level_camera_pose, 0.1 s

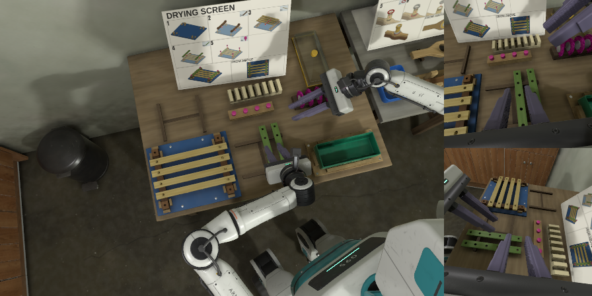R 228 946 362, -71 68 -16, -23 -1 97, 30. L 165 1018 258, -15 76 64, 97 0 24, 31. Base. Camera 1921, -1 97 25, 100 1 0
R557737340429568484477499597030 L541755315485576564597500524031 B500500500

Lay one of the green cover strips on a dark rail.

R557737340429568484478499597030 L541756315485576564597500523031
